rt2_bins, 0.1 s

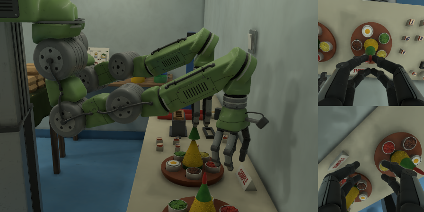R 513 -396 144, 0 0 -100, -79 -62 0, 50, tips 18 -33 146, 18 33 146, -18 33 147, -18 -33 146. L 502 -189 181, 0 0 -100, 21 98 0, 5, tips 18 8 147, 18 -13 146, -18 -5 147, -18 6 147. Base. Camera 155 -1112 514, 21 94 -28, 98 -22 1

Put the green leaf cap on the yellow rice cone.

0 128 128 128 128 128 128 153 128 128 128 128 128 128 128 128 128 128 128 128 128 129 124 128 128 128 255 128 128 128 128 128 128 128 128 128 128 128 128 128 128 128
